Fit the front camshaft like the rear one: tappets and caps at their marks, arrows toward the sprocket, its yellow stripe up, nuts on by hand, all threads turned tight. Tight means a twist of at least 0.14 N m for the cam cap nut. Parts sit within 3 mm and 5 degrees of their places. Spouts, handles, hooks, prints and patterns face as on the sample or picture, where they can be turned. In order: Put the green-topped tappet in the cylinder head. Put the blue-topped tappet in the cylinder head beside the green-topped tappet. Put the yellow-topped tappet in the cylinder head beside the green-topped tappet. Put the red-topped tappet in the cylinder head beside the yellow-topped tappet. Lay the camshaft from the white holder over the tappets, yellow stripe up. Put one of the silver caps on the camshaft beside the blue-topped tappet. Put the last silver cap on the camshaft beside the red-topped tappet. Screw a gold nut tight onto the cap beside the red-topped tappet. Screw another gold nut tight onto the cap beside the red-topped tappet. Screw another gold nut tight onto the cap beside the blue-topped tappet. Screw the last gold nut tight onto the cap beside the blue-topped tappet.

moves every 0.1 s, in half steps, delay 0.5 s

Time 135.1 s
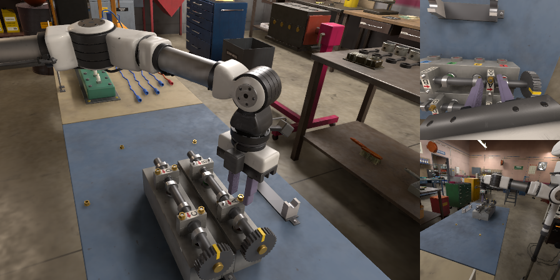C531 R519603367500600500567500426031e441542413

R474496594501428501500
R474498594501430501500
R474502594500430500500
R475510595500430500500
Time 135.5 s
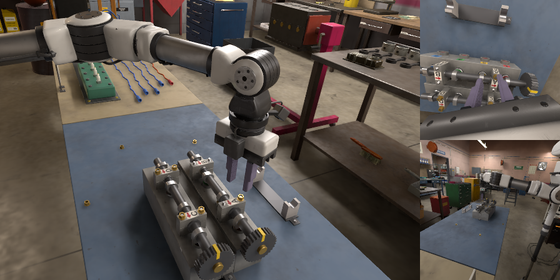C531 R517597376500600500581500442031e436538422

R474516594500430500500
R474524594500430500500
R474532594500430500500
R475538595500430500500
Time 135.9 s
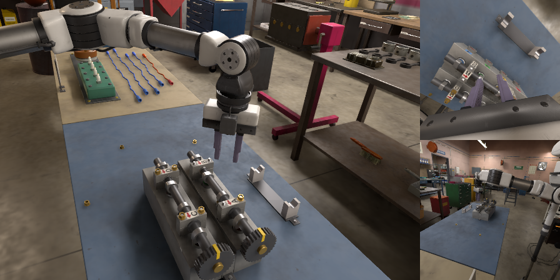C531 R512596396500600500600500491031e428536435

R475544595500430500500
R474548594501428501500
R474548594501428501500
R474548594501430499500
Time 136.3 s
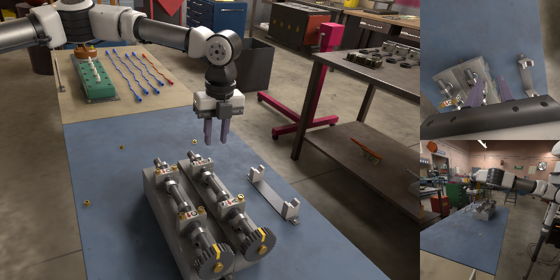C531 R506600417500600500590500543031e419537446

R476548592501432499500
R476546589500434500500
R481540577500444500500
R486528556500458500500
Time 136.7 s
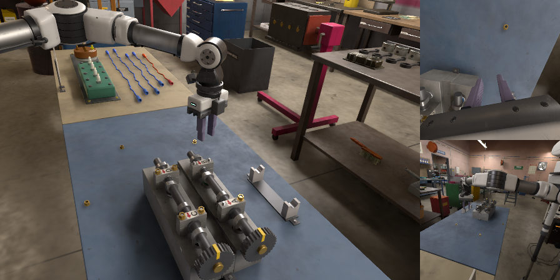C531 R501610437500600500555500583031e411541452

R491516532501476499500
hold
R500500503500498500500
hold
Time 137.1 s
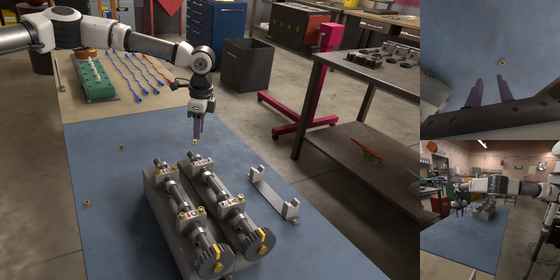C531 R496620457500600500507500600031e406546457

hold
R500518497501498501500
R502534496
R502536496500498500500
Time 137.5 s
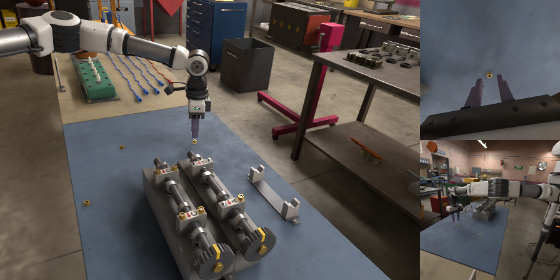C531 R494623463500600500492500600031e405547457

R501528499
R500516500
hold
hold
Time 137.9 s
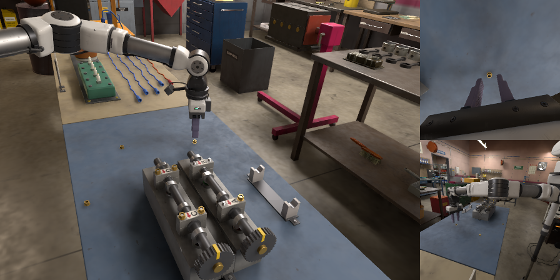C531 R494626463499600500491500600031e406549457

hold
R500498500500500500469
hold
R500500500
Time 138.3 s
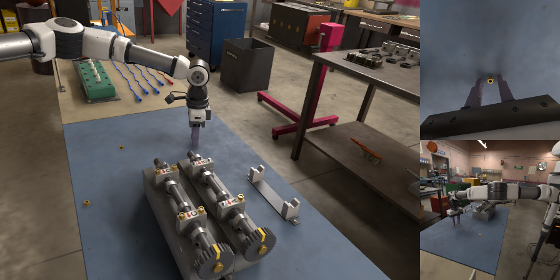C531 R494631463500600500490500600031e406551456

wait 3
R500490500
R500472497500498500500
R504454478500490500500
R508448444500474500500
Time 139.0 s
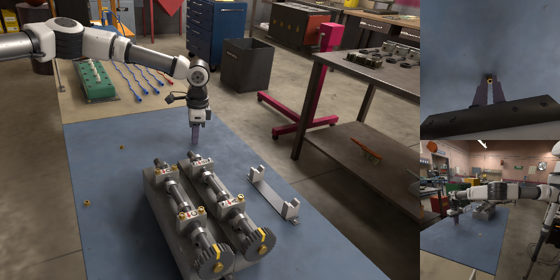C531 R494631463500600500490500600010e406551456

R514448420500462500500
R514448412500458500500
R515448409500458500500
R516448407500456500500
